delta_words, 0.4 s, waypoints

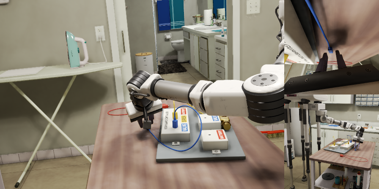R -22 389 1006, 1 77 64, -95 20 -23, 26. Base. Camera 420, -2 27 96, 100 9 0

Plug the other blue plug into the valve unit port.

R right 2 down 15 away 4 tipaway 0
